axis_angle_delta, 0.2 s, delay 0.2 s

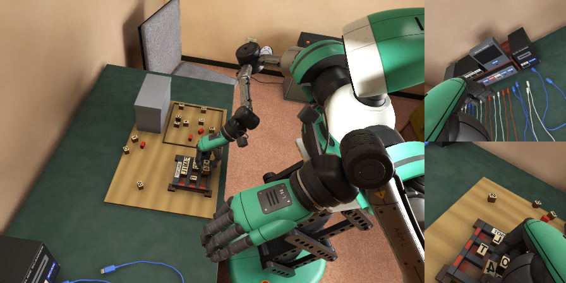R 391 -95 81, 6 26 -96, 98 -22 0, 8, tips 15 30 124, 16 60 125, 7 45 63, -10 42 56, -22 41 51. L 438 301 449, 0 0 -100, -100 0 0, 96, tips 15 12 123, 21 -106 124, 4 -106 125, -13 -107 122, -28 -104 102. Base. Camera 583 498 902, -21 -64 -74, -98 18 12

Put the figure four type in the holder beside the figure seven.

right position: 0.3 0.9 -1.1; rotation: -0.09 0.07 -0.99 4.5; gripper: 0.0; thumb: 0.2 1.2 -0.3; index: 0.2 -1.1 -0.4; middle: 0.0 0.0 0.0; ring: 0.0 0.0 0.0; little: 0.0 0.0 0.0
left position: 0.0 0.0 0.0
base: 0.0 0.0 0.0
